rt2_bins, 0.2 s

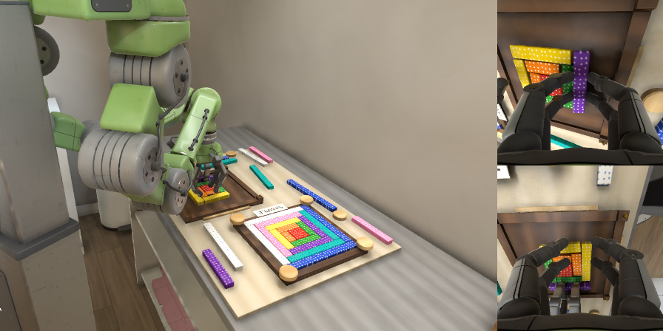R 361 -95 79, 0 0 -100, -89 46 0, 34, tips 18 -25 146, 18 25 146, -18 25 146, -18 -25 146. L 448 7 44, -12 -21 -97, 42 87 -24, 16, tips 18 16 146, 18 -16 146, -18 -17 146, -18 16 146. Base. Camera -375 -682 594, 78 47 -42, 53 -84 5

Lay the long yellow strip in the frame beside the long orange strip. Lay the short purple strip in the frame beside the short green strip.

0 128 128 128 128 128 128 187 128 128 128 128 128 128 128 128 128 128 128 128 127 127 128 128 128 128 252 128 128 128 128 128 128 128 128 128 128 128 128 128 128 128
